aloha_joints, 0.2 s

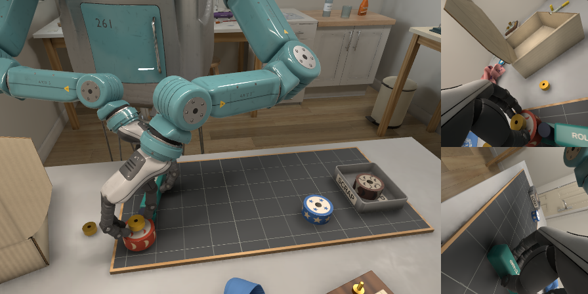R joints 58 6 -87 93 32 -49 -10, 405 144 31, 44 4 -90, -8 100 1, 21, tips 13 28 124, 21 64 125, 3 65 124. L joints 48 37 -50 96 53 -61 2, 527 153 63, -1 0 -100, -75 66 1, 31, tips 15 -24 124, 24 -69 125, 6 -70 125. Torso joints 317. Base. Camera 837 342 451, -81 -11 -58, -14 99 1
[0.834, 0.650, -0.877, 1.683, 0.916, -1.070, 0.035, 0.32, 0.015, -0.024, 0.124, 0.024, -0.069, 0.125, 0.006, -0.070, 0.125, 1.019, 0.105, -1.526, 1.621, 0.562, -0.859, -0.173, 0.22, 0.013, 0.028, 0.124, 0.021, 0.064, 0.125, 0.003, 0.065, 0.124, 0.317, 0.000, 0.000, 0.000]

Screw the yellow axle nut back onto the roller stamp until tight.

[0.718, 0.538, -0.783, 1.799, 0.446, -1.306, 0.616, 0.32, 0.016, -0.024, 0.124, 0.024, -0.069, 0.125, 0.006, -0.070, 0.125, 1.011, 0.102, -1.540, 1.588, 0.573, -0.841, -0.188, 0.07, 0.021, 0.071, 0.101, 0.020, 0.035, 0.111, 0.004, 0.051, 0.118, 0.316, 0.000, 0.000, 0.000]
